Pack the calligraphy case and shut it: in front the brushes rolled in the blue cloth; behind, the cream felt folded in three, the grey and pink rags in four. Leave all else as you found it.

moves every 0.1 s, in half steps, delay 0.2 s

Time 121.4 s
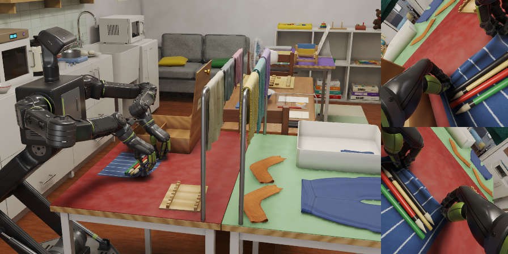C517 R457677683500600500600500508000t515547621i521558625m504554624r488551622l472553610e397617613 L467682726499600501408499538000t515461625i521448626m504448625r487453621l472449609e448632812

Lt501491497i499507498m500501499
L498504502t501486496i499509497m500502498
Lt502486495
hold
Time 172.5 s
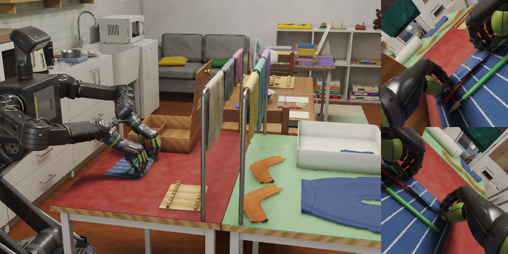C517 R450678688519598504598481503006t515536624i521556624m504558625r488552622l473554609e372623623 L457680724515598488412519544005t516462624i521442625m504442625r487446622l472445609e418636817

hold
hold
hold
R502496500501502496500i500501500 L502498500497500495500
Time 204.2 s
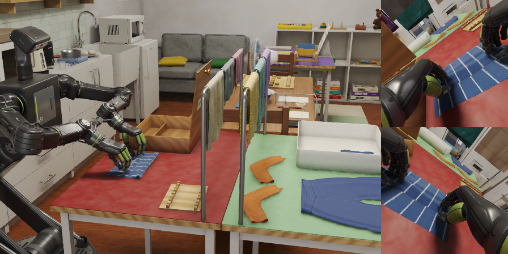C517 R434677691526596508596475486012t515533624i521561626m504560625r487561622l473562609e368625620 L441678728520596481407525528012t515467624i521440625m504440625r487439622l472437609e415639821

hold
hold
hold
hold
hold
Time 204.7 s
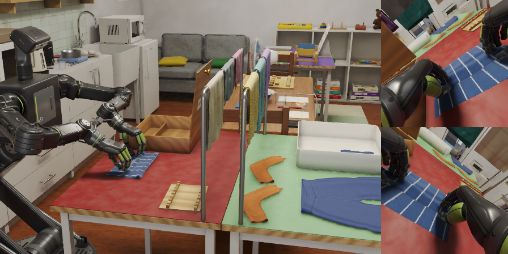C517 R434677691526596508596475486012t515533624i521561626m504560625r487561622l473562609e368625620 L441678728520596481407525528012t515467624i521440625m504440625r487439622l472437609e415639821

hold
hold
hold
hold
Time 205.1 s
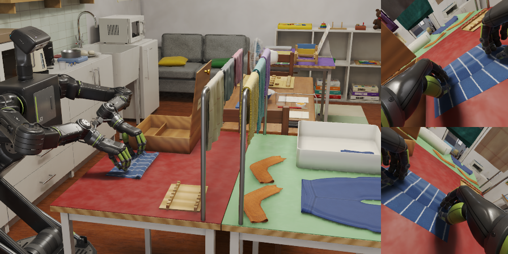C517 R434677691526596508596475486012t515533624i521561626m504560625r487561622l473562609e368625620 L441678728520596481407525528012t515467624i521440625m504440625r487439622l472437609e415639821

hold
hold
hold
hold
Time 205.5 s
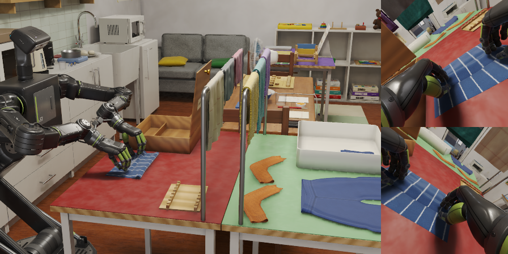C517 R434677691526596508596475486012t515533624i521561626m504560625r487561622l473562609e368625620 L441678728520596481407525528012t515467624i521440625m504440625r487439622l472437609e415639821

hold
hold
hold
hold
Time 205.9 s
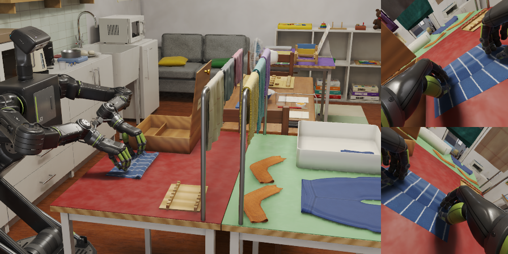C517 R434677691526596508596475486012t515533624i521561626m504560625r487561622l473562609e368625620 L441678728520596481407525528012t515467624i521440625m504440625r487439622l472437609e415639821

hold
hold
hold
hold
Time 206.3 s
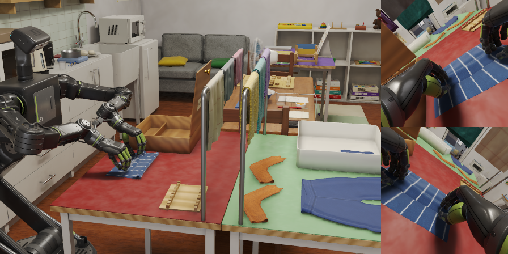C517 R434677691526596508596475486012t515533624i521561626m504560625r487561622l473562609e368625620 L441678728520596481407525528012t515467624i521440625m504440625r487439622l472437609e415639821

hold
hold
hold
hold
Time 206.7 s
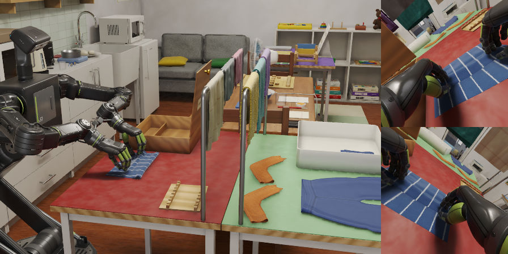C517 R434677691526596508596475486012t515533624i521561626m504560625r487561622l473562609e368625620 L441678728520596481407525528012t515467624i521440625m504440625r487439622l472437609e415639821

hold
hold
hold
hold
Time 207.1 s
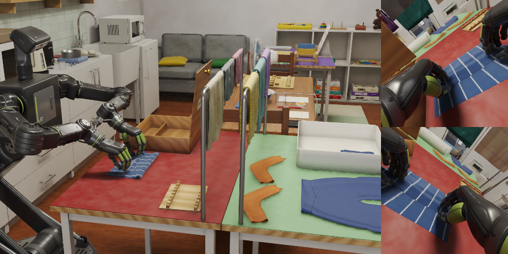C517 R434677691526596508596475486012t515533624i521561626m504560625r487561622l473562609e368625620 L441678728520596481407525528012t515467624i521440625m504440625r487439622l472437609e415639821

hold
hold
hold
hold
hold
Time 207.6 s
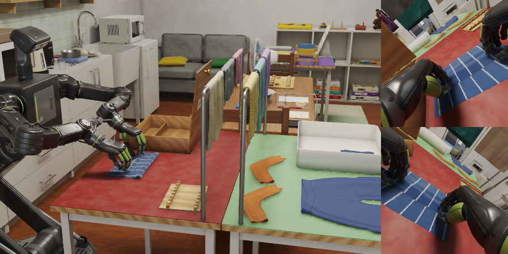C517 R434677691526596508596475486012t515533624i521561626m504560625r487561622l473562609e368625620 L441678728520596481407525528012t515467624i521440625m504440625r487439622l472437609e415639821

hold
hold
hold
hold
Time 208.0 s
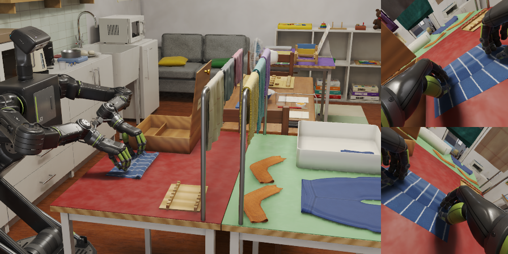C517 R434677691526596508596475486012t515533624i521561626m504560625r487561622l473562609e368625620 L441678728520596481407525528012t515467624i521440625m504440625r487439622l472437609e415639821

hold
hold
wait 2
R492498501501500496500 L493498503498498498500
R484496501m500501500l500501500 L487498504
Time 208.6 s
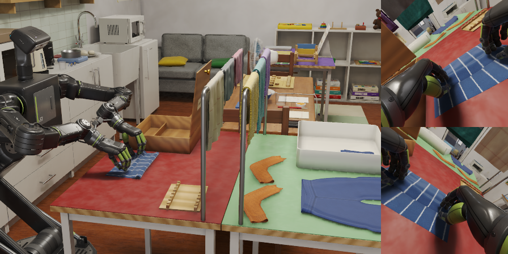C517 R434677691526596508596475486012t515533624i521561626m504560625r487561622l473562609e368625620 L441678728520596481407525528012t515467624i521440625m504440625r487439622l472437609e415639821

R481496503 L483498505500500498500
R485498504 L485498504
R485502504 L487502504
R485504504 L487506504
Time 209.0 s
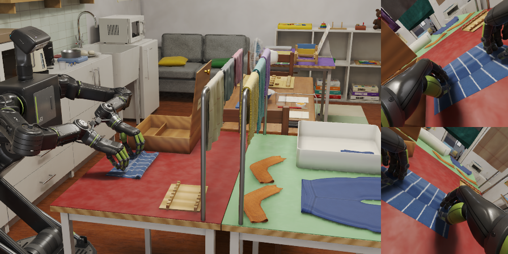C517 R431677691528596508595473486013t515533624i521561626m504561625r487561622l473563609e367626619 L438678729521596481408526528012t515467624i521440625m504440625r487439622l472437609e415640821

R487506504 L487506504e500500500
R489508502 L491506503
R493508503 L496506501
R498504502 L498506500
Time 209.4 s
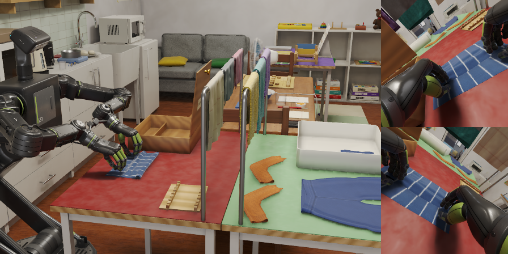C517 R429679692528596508595474486013t515533624i521561626m504561625r487561622l473563609e366627619 L436680729521596481407526528012t515467624i521440625m504440625r487439622l472437609e415640821

R498504500 L498506500
R498502500t500498500i500502500m500502500r500502500l499502500 L498504500500500502500t500502500i500498500m500498500r500498500l501498500
R502500500500500502500e506490503 L500502500501500504500
R504500501501500506500t499495500i500504500m500503500r500504500l500503500 L504500501501500506500t500505501i500496500m500496500r500496500l500496500
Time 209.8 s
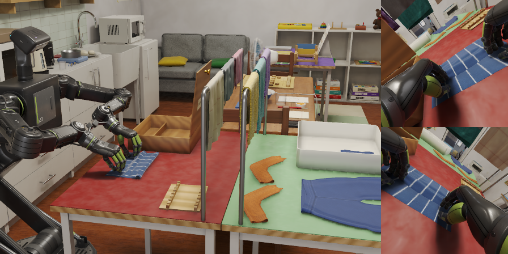C517 R428680692528596508595474486012t515533624i521561626m504561625r487561622l473563609e366628619 L436681729521596481407526528012t515467624i521440625m504440625r487439622l472437609e415641821

R506498501503500509500t499495501 L506498499501500506500t500506501
R504498499501500508500t500493501i500504500m500504500r500504500l500504500 L504500499501500506500t500508501i500496500m500496500r500496500l500496500
R504498499501500506500t500493501m500503500 L504500499501500506500t500507500
R504500501501500504500t500492500i500504500m500504500r500503500l500504500 L504500499501500506500t500509500i500496500m500496500r500496500l500497500
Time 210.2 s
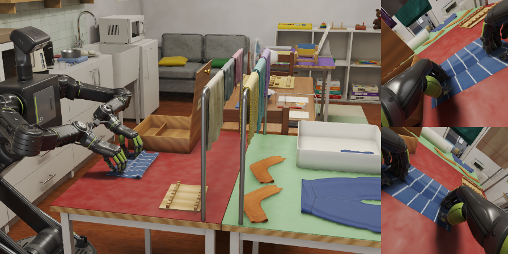C517 R429680692522597509597479486020t515530624i521565626m504565625r487566622l473567609e367625619 L437681729516597482406521528020t515470624i521435625m504435625r487435622l472432609e415640821

R504500501501500504500t500492500 L502500498501500504500t500509500
R504500501501500504500t500491500i500503500m500504500r500504500l500504500 L502500498501500504500t500510501i500496500m500496500r500496500l500496500
R502500498501500504500t500492500i500502500 L502500500501500504500l500497500
R502500498t500491500i500504500m500504500r500504500l500504500 L502500500501500504500t500509501i500496500m500496500r500497500l500496500
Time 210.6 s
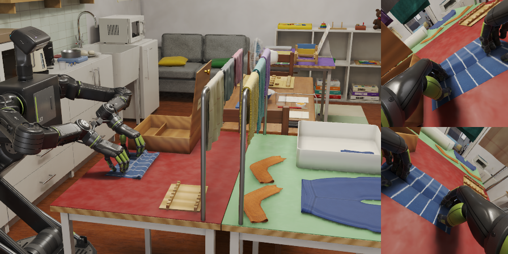C517 R430680691519598510597482485029t515524624i521569626m504569625r487569622l473571609e368625620 L438681729513598483406517528029t515476624i521432625m504431625r487431622l472429609e416639821

R504500499500500502500i500503500m500502500 L502500498t499509500r500498500
R504500501499500504500t499492500i500504500m500503500r500503500l500503500 L502502498500500502500t499510500i500496500m500496500r500496500l500496500
R502500500 L502502498500500502500
R502500498500500502500t499493501i500504500m500504500r500504500l500504500 L504502499502500502500t499509500i500497500m500496500r500496500l500496500
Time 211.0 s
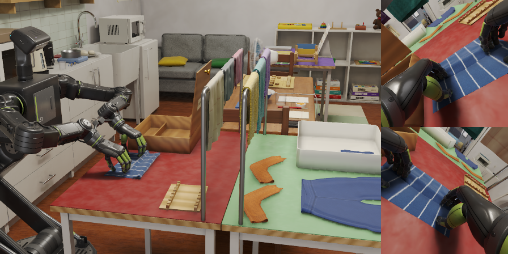C517 R431680691517598511598485485040t515518624i521573626m504572625r487573622l473575609e368624620 L439681729510598483405515528039t515481624i521427625m504427625r487427622l472425609e416639820

R504500499502500502500 L502502498502500502500i500498500m500496500
R504500499t499494501i500504500m500504500r500504500l500504500 L502502500500500502500t499508500i500496500m500494500r500497500l500497500
R502500498i500502500 L502502500500500502500i500497500m500495500l500498500
R502500500500500502500t499494500i500503500m500504500r500504500l500503500 L502502500t500508500i500496500m500493500r500496500l500496500
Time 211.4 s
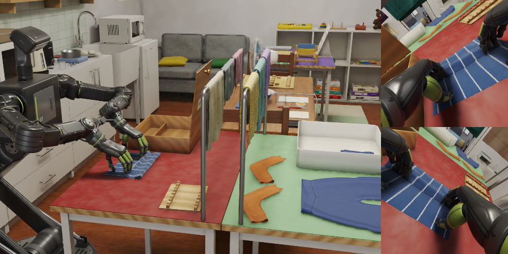C517 R432680691514598511598487485048t515513624i521577626m504576625r487577622l473579609e368623620 L440681728508598484405513528048t515486624i521424625m504424625r487423622l472421609e416639820

R504502501 L502502498502500502500t500506500
Rt499496499 L502502500
R500500500500500500500t500498499 Lm500498501
Rt500499500i500499500r500496500l500497500 Lt500496501i500502500m500500501r500505500l500505500
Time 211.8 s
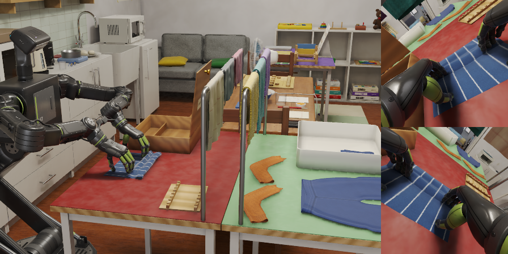C517 R433680691513598512598489485056t515509624i521580626m504580625r487581622l473583609e369623620 L441681728507599484405511528058t515491624i521420625m504417625r487419622l472417609e416638819

Rt500507500i500496500m500498500r500493500l500494500 Lt500490500i500504500m500502500
Rt501511500i500495500m500497500 Lt500489500i500505500m500503500
R500500500l499496500 L500502500t500490499m500503499l500502500
Rt500507500i500496500m500496500r500496500l499496500 Lt500494500i500504500m500504500r500503500l500503500
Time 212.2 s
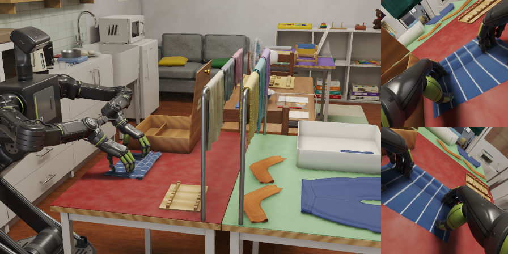C517 R433680691513598512598489485049t515514624i521577626m504579625r487575622l473577609e369623620 L440681728506599485405511528048t515484624i521423625m504418625r487424622l472421609e416638819

Rm500496500r500495500l500495500 Lt500497500m500504500r500504500l500504500
Ri500497500m500496500r500495500l500495500 Lt500499500r500505500l500504500
Ri500497500m500497500r500496500l500496500 Li500502500m500503500r500504500l500504500
Rt500491500i500508500m500506500r500511500l500509500 Lr500503500l500503500
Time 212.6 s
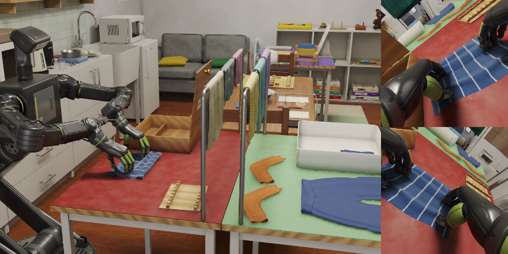C517 R433680691513598512598489485038t515521624i521573626m504574625r487570622l473572609e369623620 L441682728507599485405511528039t515479624i521427625m504423625r487428622l472426609e416638819

Rt500490500
Rt500489500l500510499 Lt500510500i500491500m500495500r500491500l501491500
Lt500511500i500491500r500489500
Rt500495500l500502500 Lt500512500l500492500
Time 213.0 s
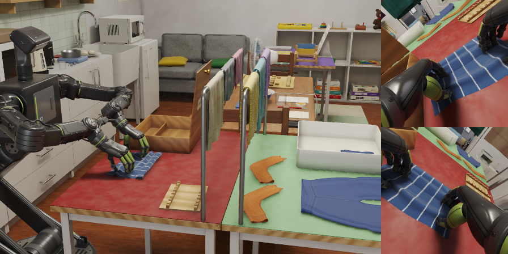C517 R433680691513598512598489485050t515514624i521579626m504579625r487580622l473580610e369623620 L441682728507599485405511528038t515479624i521428625m504424625r487430622l472428609e416638819

Lt499509501m500499500l500496500
Rt499498500
Lr500499500
Rt499499500
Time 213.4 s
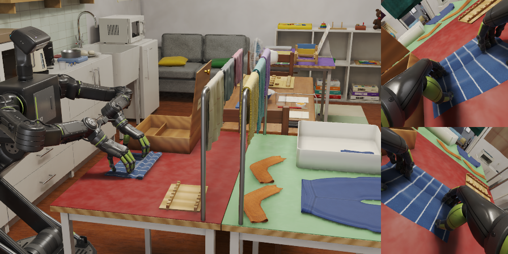C517 R433680691513598512598489485055t515510624i521581626m504580625r487581622l473583609e369623620 L441681728507599484405511528055t515489625i521419625m504419625r487420622l473417610e416638819

Lt500503500
R500500500t499498501i500502500m500502500r500502500l500502500 L500502500t500505500i500498500m500498500r500498500l500498500
R502502498500500502500 L502504500500502502500
R504502499t499496500i500504500m500504500r500504500l500503500 L502504500t499506499i500496500m500496500r500496500l500497500
R504502499l500503500 L504504501
R504502499500500500500t499495500i500504500m500505500r500504500l500504500 L504504499500500500500t499507499i500496500m500495500r500496500l500497500
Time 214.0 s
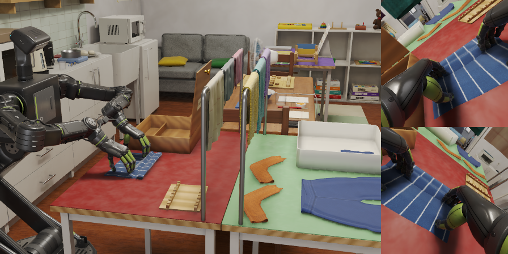C517 R434680691512599512598490485059t515509625i521583626m504582625r487583622l472585609e369623621 L441681728505599484405510529059t515491625i521417625m504417625r487417622l472414610e416638820

Rt499496500m500505500l500502500 L502504498t499506500m500496500
R502502498500500500500t498494500i500504500m500506500r500504500l500503499 L502502500500500500500t499507500i500497500m500494500r500496500l500497499
R504502499t498495499m500505500 L502502500m500497500l500498499
R504502499500500502500t498493499i500504500m500505500r500504500l500503499 L504504501500500500500t499507500i500496500m500497500r500496500l500496499
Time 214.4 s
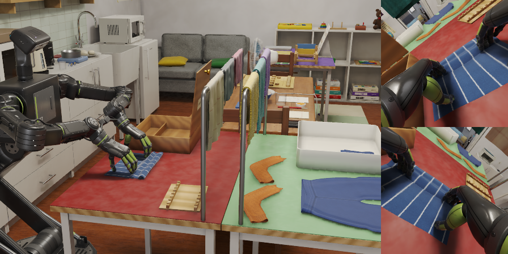C517 R435680691511599512598491485067t516505625i521587626m504588625r487588622l472589609e370623621 L442681727505599484405509529068t515496624i521413625m504412625r487413622l472411609e417638819

R502502500i500502500 L502504498e502494498
R502500500m500501500 L502502498500500500500
hold
Rm500499500 L498502502500500500500t500498500i500501500m500501500r500506500l500504501
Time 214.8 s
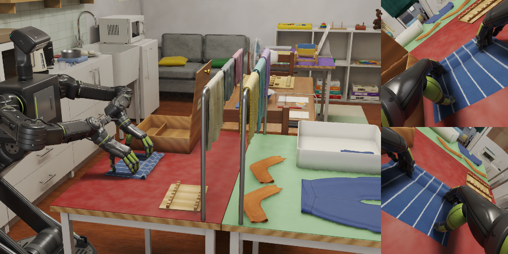C517 R436680691510599512599492485075t515501624i521590626m504592625r487591622l472592608e370622621 L443681727504599484405509529075t515500624i521410625m504410625r487409622l473409609e417637819

Rt500504501r500495500l500496501 Lt500491500i500504500m500502500
R498500500t500510501i500497500m500498500 Lt500489501i500505500m500503500
Rt501512501 Li500504500m500503500r500503500l499499499
Ri500497500 Lt500494500i500503500m500503500r500503500l499500499
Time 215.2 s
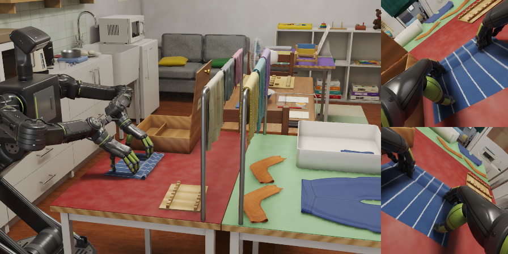C517 R436680691510599512599492485075t515501624i521590626m504592625r487589622l473590609e370622621 L443681727503599484404508529071t515497624i521412625m504411625r487414622l473416611e417637819

Ri500498500m500498500r500498500l500499500 Lt500497500r500503500l499499498
Rt500504500l500498500 Lt500505499i500495500m500496500r500493500l500494498
Rt500502500m500498500r500498500l500498500 Lt500507499l500491497
Rr500498500l500498500 Lt500507499l499491498
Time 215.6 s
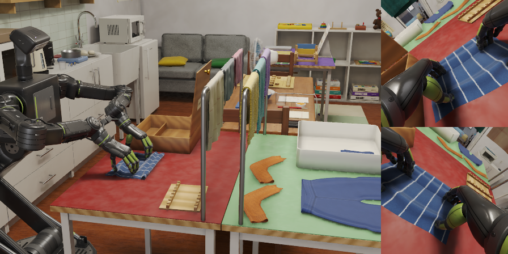C517 R436680690510599512599492485065t515508625i521587626m504589625r487586622l473588609e370622621 L443681727503599484404508529063t515492625i521415625m504414625r487417622l473417611e417637819

Rt500501500 Lt500506500
hold
hold
Rt499500500i500501500
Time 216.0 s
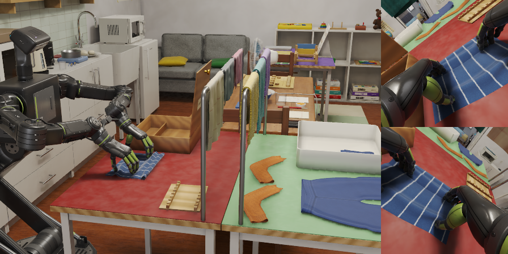C517 R436680690510599512599492485065t515508625i521586626m504588625r487584622l473585609e370622621 L443681727504599484404508528073t515498624i521410625m504410625r487409622l472407608e417637819

hold
Lt499501500
R498500500500498498500
R498498502t500498500i500501500m500501500r500502500l500503500 L496498501502502498500t499500500
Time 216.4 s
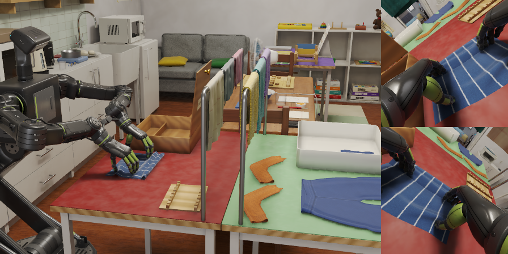C517 R436680690510599512599492485065t515507625i521587626m504588625r487583622l473585609e370622621 L443681727504599484404508528074t515499624i521410625m504409625r487409622l472407608e417637819

R498494502499498496500t500497500i500503500m500502500r500506500l500505500 L494496501t500499500i500501500m500501500r500506500l501505501
R498492502498496498500t500496500r500507499l500506499 L494492499501502496500t500493500i500503500m500502500l501506501
R498490502498496498500l500502500 L496490499501502496500t500491500i500505500m500503500
R498488502r500502500l500502499 L498490500500504498500t500499500i500499500m500499500r500496500l500499500
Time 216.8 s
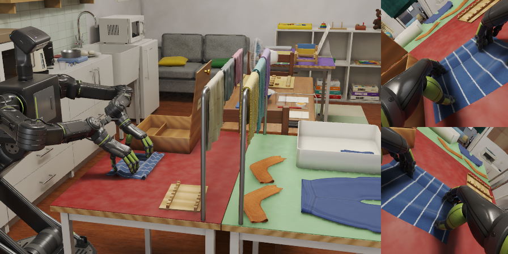C517 R436680691511599512599491486069t515506625i521589626m504589625r487587622l473590609e370622621 L443681727504599485405508529073t515498624i521410625m504410625r487412622l473410609e417636819

R500488502498496498500t500501500m500499500r500499500l499500500 L500490498500504498500i500498500m500499500
R506490501498494498500t500505500i500498500m500498500r500499500l499501500 L502488498501504496500m500499500
R510490500496494497500t500499500i500501500m500499500r500498500l499501500 L507488497501506494500t500499500i500501500m500502500r500501500
R514488498497494495500t500503500i500498500m500498500 L513488496501506494500t500499500l500499500
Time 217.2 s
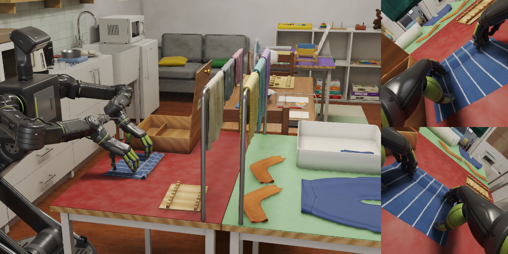C517 R436678691512599511599489490069t515505625i521590626m504589625r487590621l473590609e369621621 L443679727506599486406510532070t515495625i521411625m504410625r487410622l473411609e417635819

R516490499497494495500t500498500i500501500m500499500r500497500l500498500 L519490495501506494500m500501500r500503500l500501500
R521492497497494495500t500504500i500498500m500499500 L521492495501506496500t500495500i500503500m500501500
R521494497497494495500t500502499i500497499m500496500r500496500l500496500 L521494495501506496500t500496500i500505500m500505500r500504500l500504500
R521496495497496495500 L521496495501506494500t500500499i500501500m500501500
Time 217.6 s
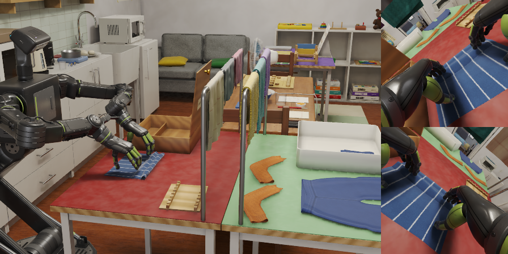C517 R440676690514599509599486495067t515506625i521589626m504588625r487587621l473588609e370620621 L447677726509599486408514537066t515494625i521413625m504412625r487413622l473412609e418634819

R521500495497496495500t500503500i500495500m500495500r500495500l500495500 L521500493501506494500t500496500i500502500m500502500r500505500l500504500
R523502494497496493500t500501500i500498500m500499500l500497500 L523502496501504494500t500499500i500501500
R521502495495494493500t500506500i500496500m500499500r500495500l500496500 L521502495501504492500t500495500i500503500m500502500r500504500l500503500
R517502497495496491500i500495500m500495500 L519502497502504490500t500496500i500505500m500505500
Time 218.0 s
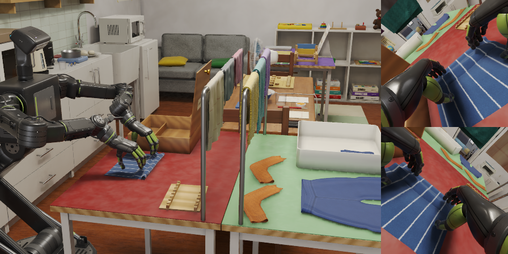C517 R446676689518598507598482499059t515510624i521584625m504583625r487582621l473583609e371621622 L453678725513598487410517541059t515490624i521416625m504415625r487418622l473416609e418634818

R512504498497496491500i500494500r500496500l500496500 L512504498499504492500t500495500i500505500r500503500l500503500
R506506499499498494500t500504500i500495500m500495500r500497500 L509504497499502494500i500504500m500505500
R504504499498498498500t500504500i500495500m500495500r500496500l500497500 L506504499t500497500i500504500m500505500r500503500l500503500
R504506499t500504500l500498500 L504506499500502500500i500502500m500501500
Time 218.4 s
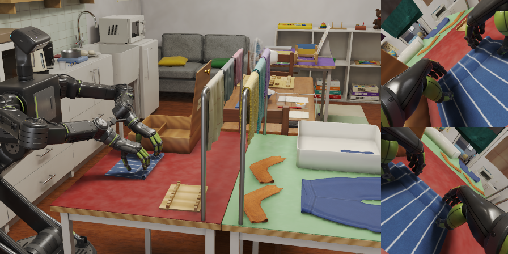C517 R449677688523597505597477502048t515515624i521578625m504578625r487578622l473579609e371622622 L456679724518598487412522543050t515485624i521421625m504420625r487421622l473419609e418635818

R504506499500500502500i500499500m500499500l500498500 L502508500502502502500i500502500m500502500
R502508500499500506500i500499500m500499500r500499500 L502508500503500505500t500497500i500502500
R502506500501498506500t500502500i500499500m500499500r500495500l500494500 L502506500501500504500t500499500i500501500m500502500
Rt500507499i500496500m500497500r500495500 Lt500497500i500502500r500506500l500506500
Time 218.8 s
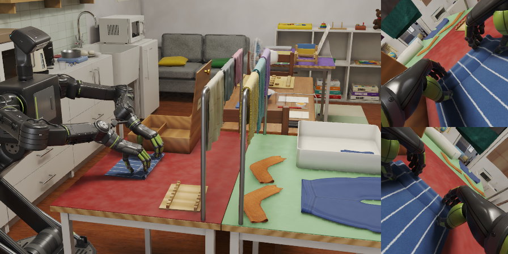C517 R450679688521598505598479503042t516519624i521575625m504575625r487575622l473577609e372622623 L457681724517598488413521544045t515483624i521424626m504422625r487423622l473421609e418636817

Rt500508499i500496500m500498500r500495500 Lt499500500i500499500m500501501r500501500l500501500
Rt499499500i500500501m500501500r500503500l500504500 Li500499500l500499500
Ri500502500r500505500 Lt500501500i500499500
Rr500506500
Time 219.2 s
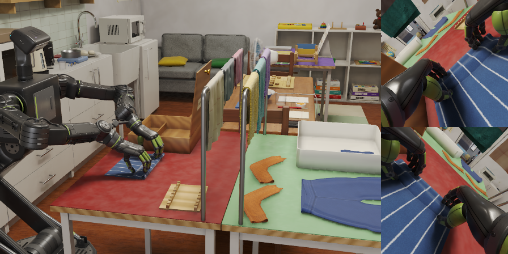C517 R450679688519598505598480504032t515525624i521571625m504572625r487570621l473573609e372622623 L457681723516598488413520544042t515482624i521424626m504425625r487425622l473423609e418636817

R498500500t500499501i500499500r500500501l500498500 Li500501500r500503500l500503500
R496502499500502500500t500505500i500496500m500499500r500494501l500493500 Lt500495499i500503499m500501500r500506500l500506500
R494502499498502500500t501509499i500494499m500498500 L497502504t501490499i500505499m500502500
R492502501t501509498i500494499m500497500r500495500 L495504505
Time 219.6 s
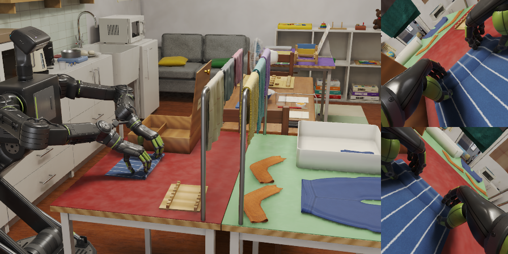C517 R450680688520598505598480503036t515522624i521572625m504574625r487572622l473573609e372622623 L457681723516598488413520544041t515481624i521425625m504426625r487427622l473425609e418636817

R492502501m500497500r500497500l500497500 L493502505500500498500t500496500i500502500m500501500r500502500l500502500
R492502499498500498500t500503500i500496500 L493502505t499503501i500498501m500499501
R492502499t500501500i500498500r500498500 L493500505500500498500t500499500i500501500m500501500r500502500l500502500
R492500501500502498500i500498500m500498500r500498500l500498500 Lt500494499i500504500m500502500l500502500
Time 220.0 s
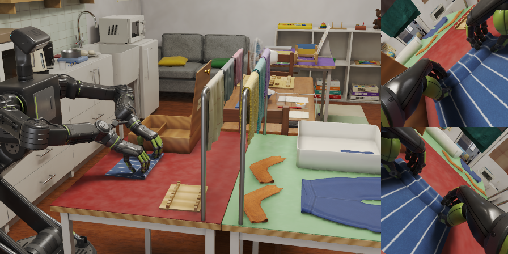C517 R449680688521598504598479503023t516530623i521566625m504571625r487566622l473568609e372623623 L456681724517598488413521545031t516474624i521428625m504428625r487431622l473429609e418636817

R492500501t500502500i500498500m500497500r500497500l500498500 L493500503498500498500e500496502
Rt500503500i500497500 Lt500495499m500502500r500501500l500502500
R496502499498500500500m500497500l500498500 Lt500496499i500503499m500502500r500502500l500502500
Rt500503500i500497500m500497500r500498500l500498500 Lm500502500l500502500
